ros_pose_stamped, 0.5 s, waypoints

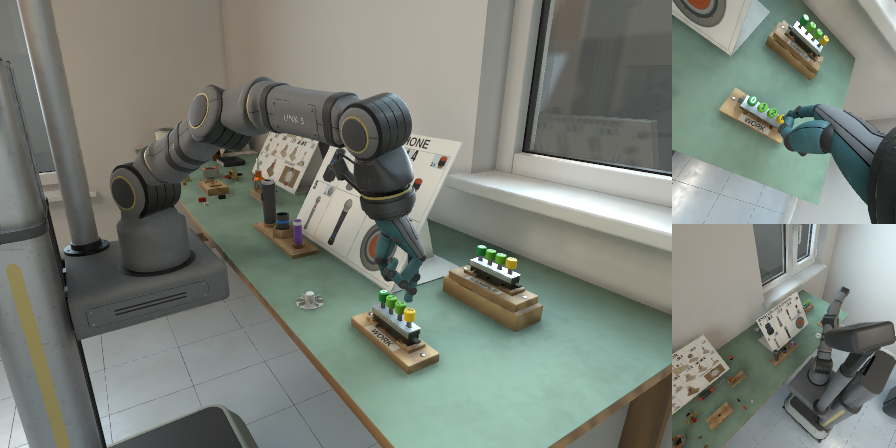R 255 -495 111, -41 12 -91, 87 -26 -42, 0, tips 27 65 79, 24 92 102, 4 34 53. Base. Camera -60 -885 379, 50 80 -33, 84 -54 -1
pose: {position: {x: 0.2546, y: -0.4949, z: 0.1106}, orientation: {x: -0.783, y: -0.582, z: 0.129, w: 0.175}}
gripper: {position: 0.0000}
thumb: {thumb_x: 0.0271, thumb_y: 0.0654, thumb_z: 0.0791}
index: {index_x: 0.0241, index_y: 0.0925, index_z: 0.1018}
middle: {middle_x: 0.0043, middle_y: 0.0341, middle_z: 0.0534}
base: {forward: 0.0000, left: 0.0000, turn_left: 0.000}

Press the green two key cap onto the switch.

pose: {position: {x: 0.2553, y: -0.4755, z: 0.1094}, orientation: {x: -0.786, y: -0.580, z: 0.127, w: 0.173}}
thumb: {thumb_x: 0.0270, thumb_y: 0.0654, thumb_z: 0.0791}
index: {index_x: 0.0245, index_y: 0.0929, index_z: 0.1019}
middle: {middle_x: 0.0043, middle_y: 0.0342, middle_z: 0.0533}
base: {forward: 0.0000, left: 0.0002, turn_left: 0.000}
